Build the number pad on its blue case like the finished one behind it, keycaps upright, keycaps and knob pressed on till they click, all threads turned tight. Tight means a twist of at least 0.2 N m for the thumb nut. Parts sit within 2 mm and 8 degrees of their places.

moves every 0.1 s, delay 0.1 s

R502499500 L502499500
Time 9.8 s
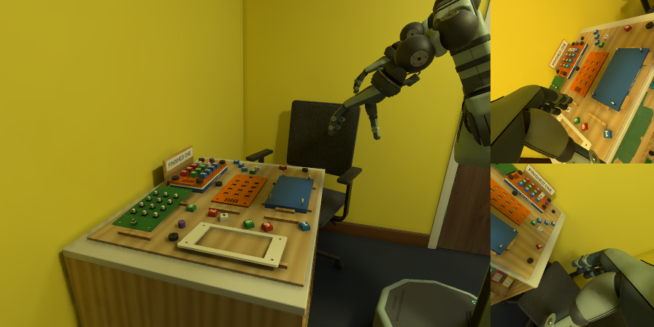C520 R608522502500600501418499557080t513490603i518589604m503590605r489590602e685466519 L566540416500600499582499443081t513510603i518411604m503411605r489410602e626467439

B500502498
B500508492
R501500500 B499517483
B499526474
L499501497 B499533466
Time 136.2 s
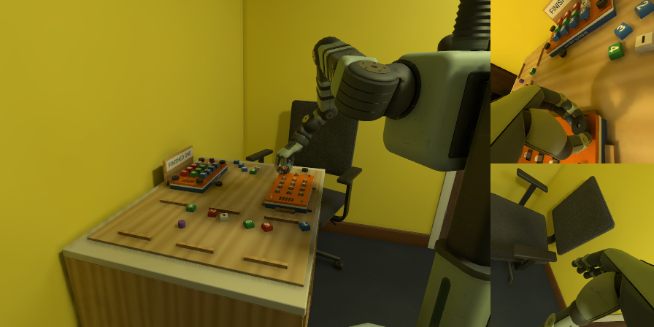C520 R651547517499600500487500599080t513490603i518589604m503590605r489590602e711477466 L536596496500600500593500537017t512476603i520446605m506446604r492466553e560493467

L499499499500507500500t505469486i497518493m499515493r500500498
L499499499500517500500r500500498
L499499499500524500500t504477492i498514496m500511496r500500498
L499499499500526500500t503478492i499513496m500509497r500500498
L499499500501527500500t501477491i498514495m500509496r500500498
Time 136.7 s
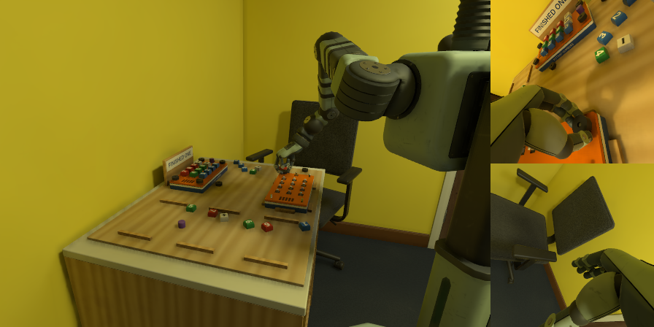C520 R651547517499600500487500599080t513490603i518589604m503590605r489590602e711477466 L536596496500600499599500511016t515476604i520446605m505449604r492466550e560490466

L500499501501527500500t499474489i498516494m499510495r500499498
L500499501501527500500t498471487i498518493m499510495
L500499502500527500500t496470486i498520492m500510494r500499499
L501499502500523500500m501509495r500499499
L501499502501516500500t494470486
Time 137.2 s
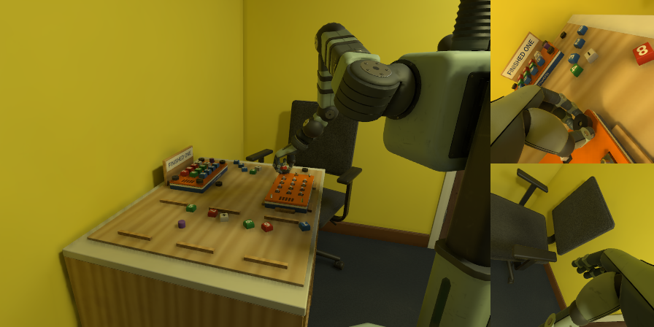C520 R651547517500600500487500599080t513490603i518589604m503590605r489590602e711477466 L536596495500600499593500463014t519475604i519445605m504451604r492465548e560484464

L501498502501511500500
L500500500500498500500
Lt492471486r500499499
hold
hold
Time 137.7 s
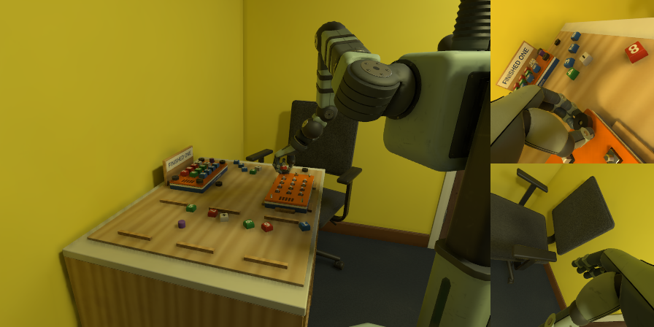C520 R651547517499600500487500599080t513490603i518589604m503590605r489590602e711477466 L535596495499600499591500458014t519475604i519444605m505451604r492464547e560484464

Lt492471486m499508496
Lt493478491i499515495m499506497
L500500500500500500500t498494498i500504499m500502499
Lt501500500i500499500m501500500
Lt501501500m501499500
Lm501498500
L500499500t499500500i500499500
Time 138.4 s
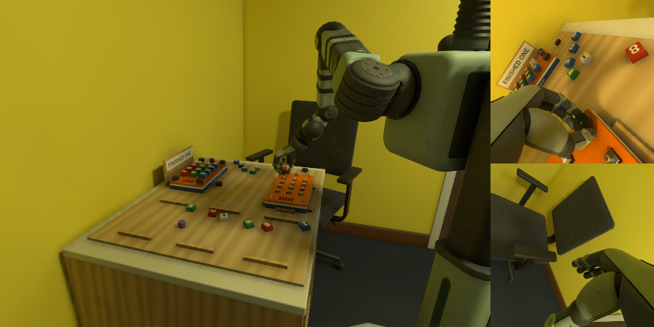C520 R651547517500600500487500599080t513490603i518589604m503590605r489590602e711477466 L535596495499600499591500458018t520477604i519442606m505450604r492464546e560484464

L500498500t499503500i500497500m500496500
L500497500t496506500i500494500m500490501r500501503
L500495499t495505501i500496500m500489501r500501504
L500492498i501499500m500491501r500501505
L500490498t497500500i501502499m500498500r500501505
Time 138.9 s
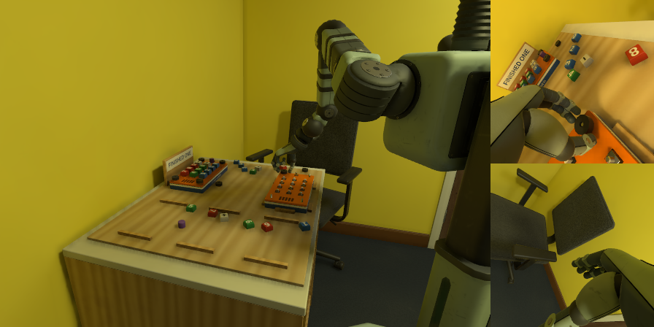C520 R651547518499600500487500599080t513490603i518589604m503590605r489590602e711477466 L536595496499600499591500458031t515482604i519437606m505439605r492465550e560483464

L500488498i501502500m500501500r500501504
L499488499i500501500r500501503
L499493499t499500500r500501502
hold
hold
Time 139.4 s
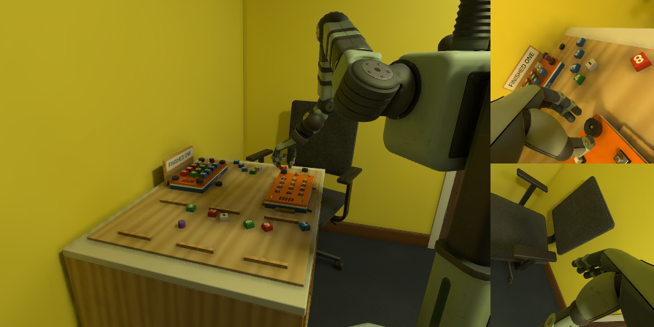C520 R651547517499600500487500599080t513490603i518589604m503590605r489590602e711477466 L536590496499600499591500458030t513482604i520439605m505439605r492466555e560478461

L499488499500500499500t500501500i500499500m500499500
L499477499501500499500
L499482498
L500493498
hold
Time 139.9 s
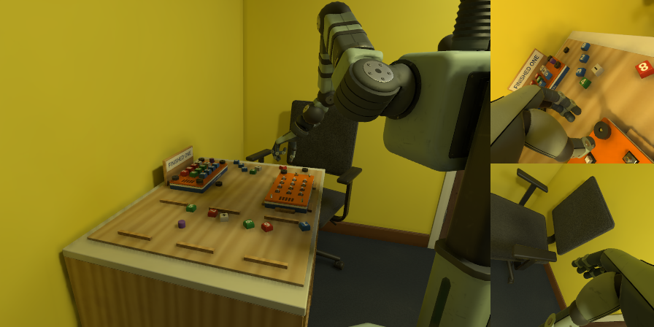C520 R651547517499600500487500599080t513490603i518589604m503590605r489590602e711477466 L536584495500600500591500458032t513483604i520438605m505438605r492466555e559473458

hold
hold
hold
Lt500501500i500499500m500501500
Lt500507501i499492501m499507497
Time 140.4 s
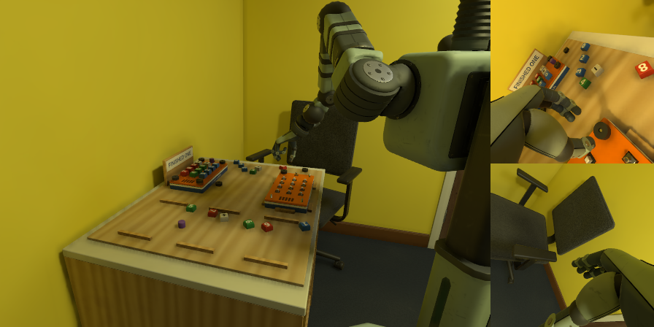C520 R651547517499600500487500599080t513490603i518589604m503590605r489590602e711477466 L536584496500600500591500458032t513483604i520438605m505438605r492466555e559473458

L499500499t499516501i496482501m499518483
Lt500523500i494477499m500523467
Lt500521498i494482497m500516463
Lm501506477
hold
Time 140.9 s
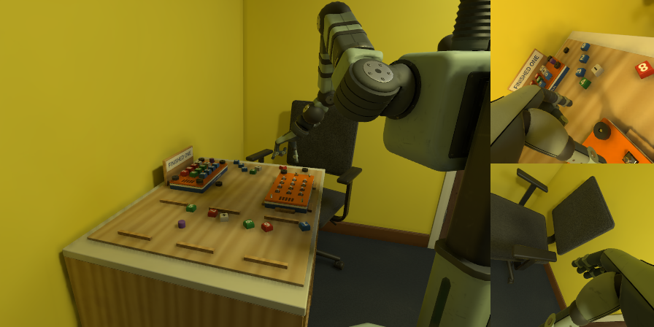C520 R651547517499600500487500599080t513490603i518589604m503590605r489590602e711477466 L536584496500600500591500458056t513507604i514414605m505463568r492466555e559473458

Lm500500497
Li500497499
L502500501t500497501i500504501
L506502505t500494501i500508500
L510504509t500491501i500511500
L513504511500499500500t500489500i500509499
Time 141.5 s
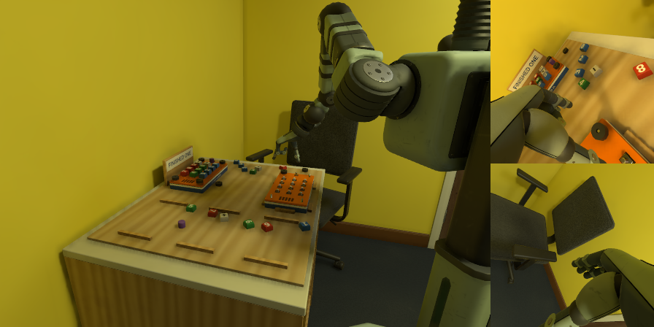C520 R651547517499600500487500599080t513490603i518589604m503590605r489590602e711477466 L537584497500600500591500458054t513508604i513418606m505463563r492466555e560473459

L514505512500498499500t500489500i500508500
L515505513500498499500t500489500i500509500
L517506514500498500500t500489500e504515508
L518506516501497500500t500490500i500505500e501519510
L517507516500497500500t500497500i500505500e501521510
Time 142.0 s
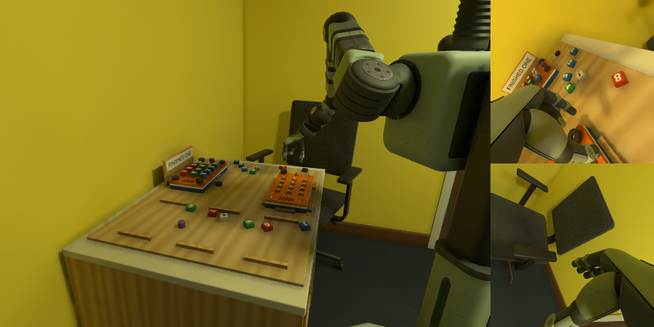C520 R651547517499600500487500599080t513490603i518589604m503590605r489590602e711477466 L545587504500600500592499461030t513491605i513433605m505463563r492466555e564479462

L518507516500497500500t500495499i500509499m500500499e506520508
L518506516500497500500t500501500i500501500e509520507
L517505515501497500500t500498500i499500500e507521507
L516505514t501491499i501508499e505522507
L514505512500499500500t502479495i503521494m500500497r500500498e505521506
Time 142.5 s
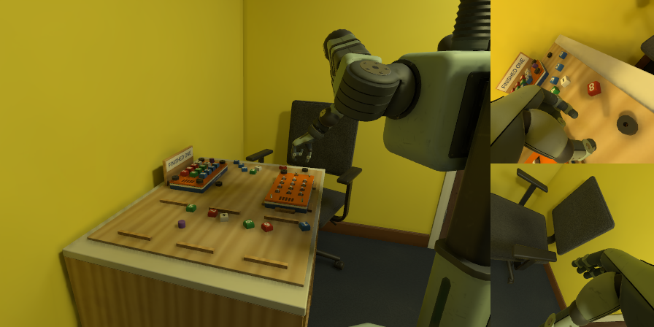C520 R651547517499600500487500599080t513490603i518589604m503590605r489590602e711477466 L555591514500600500594500466022t513486604i513438605m505463562r492466555e567489466

L512505511500498500500t500499500i500501500m500500501r500500501e505521505
L511504509t499507502i498490502m500500501r500500501e504519504
L508503506t499511502e502514502
hold
Li500498500
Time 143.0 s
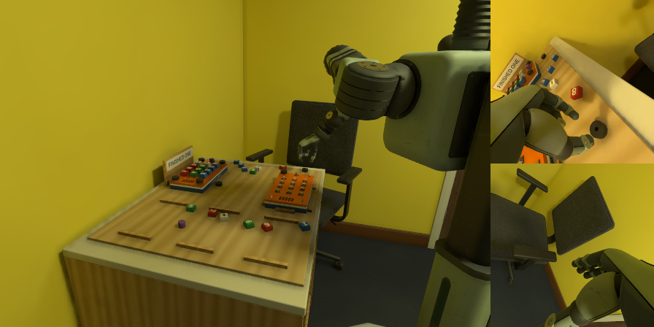C520 R651547518499600500487500599080t513490603i518589604m503590605r489590602e711477466 L562593520500600500595500468018t513482605i513439605m505463562r492466556e569499468

L499499499t500501500
hold
hold
L498507499
L497514499
L497516499
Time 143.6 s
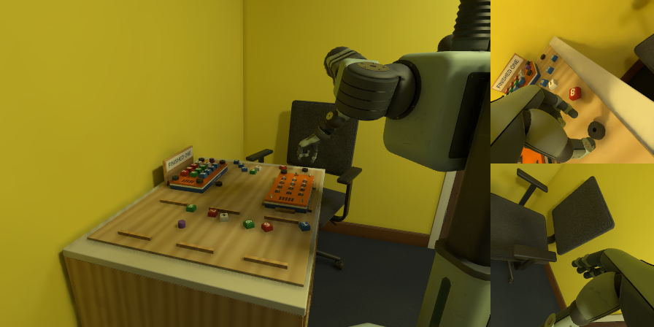C520 R651547517499600500487500599080t513490603i518589604m503590605r489590602e711477466 L562595520500600500595500468021t513484604i513438605m505463562r492466556e569500469

L497514499500499500500
L498513499
L500511499
L500506499
hold
